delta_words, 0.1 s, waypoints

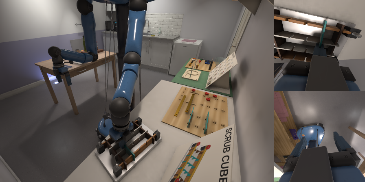R -539 448 840, 0 100 0, -90 0 44, 94. L -60 522 365, 0 100 0, -72 0 -69, 3. Base. Camera 1400, 1 53 85, 100 -1 0

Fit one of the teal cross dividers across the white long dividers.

R right 0 L down 10 tipaway 0 close 3 B500500500
